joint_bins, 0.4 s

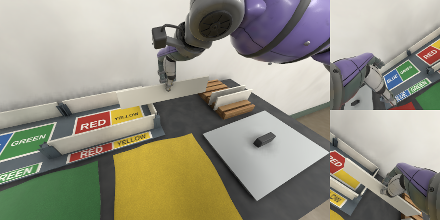R joints 142 55 -83 126 70 -85 68, 517 -147 145, 8 0 -100, 100 6 8, 1, tips 15 39 125, 22 55 126, 4 54 125, -12 53 122. L joints 125 78 -45 112 86 -99 30, 470 360 228, 0 0 -100, -100 0 0, 96, tips 15 12 123, 21 -106 124, 4 -106 125, -12 -107 122. Torso joints 247. Base. Head -20 41. Camera 211 -29 336, 71 -26 -66, -34 -94 0

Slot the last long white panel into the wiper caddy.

129 87 127 126 125 113 162 0 128 128 128 128 128 128 128 128 128 128 128 128 128 128 128 128 128 128 128 255 128 128 128 128 128 128 128 128 128 128 128 128 128 128 128 128 128 128
